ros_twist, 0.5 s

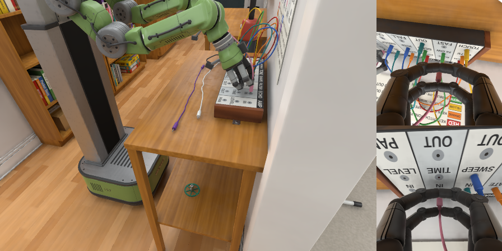R 682 -123 835, 55 0 -83, 0 100 0, 0, tips 19 -5 131, 18 4 131, -18 9 131, -18 -9 131. L 577 119 885, 75 -14 -65, 4 99 -16, 0, tips 18 5 131, 18 -4 132, -18 -8 129, -18 3 129. Base. Camera 687 -801 1183, -25 75 -61, 96 28 -4

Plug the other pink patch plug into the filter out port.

right_twist: {linear: {x: 0.000, y: 0.000, z: -0.019}, angular: {x: 0.00, y: 0.00, z: 0.00}}
right_gripper: {position: 0.000}
right_thumb: {thumb_x: 0.000, thumb_y: 0.000, thumb_z: 0.000}
right_index: {index_x: 0.000, index_y: 0.000, index_z: 0.000}
right_middle: {middle_x: 0.000, middle_y: 0.000, middle_z: 0.000}
right_ring: {ring_x: 0.000, ring_y: 0.000, ring_z: 0.000}
left_twist: {linear: {x: 0.000, y: 0.000, z: 0.000}, angular: {x: 0.00, y: 0.00, z: 0.00}}
left_gripper: {position: 0.000}
left_thumb: {thumb_x: 0.000, thumb_y: 0.000, thumb_z: 0.000}
left_index: {index_x: 0.000, index_y: 0.000, index_z: 0.000}
left_middle: {middle_x: 0.000, middle_y: 0.000, middle_z: 0.000}
left_ring: {ring_x: 0.000, ring_y: 0.000, ring_z: 0.000}
cmd_vel: {linear: {x: 0.000, y: 0.000}, angular: {z: 0.000}}
